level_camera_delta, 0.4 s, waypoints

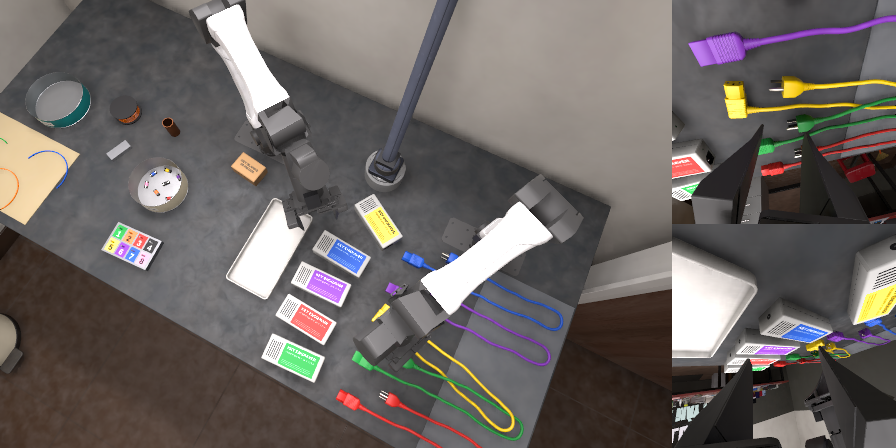R -41 870 269, 25 74 -62, 95 -5 32, 75. L 148 878 27, -1 97 -26, 67 -19 -72, 45. Camera 962, 0 96 29, 100 0 0

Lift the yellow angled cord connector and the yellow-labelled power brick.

R619539549506474493500 L457521531541479486500
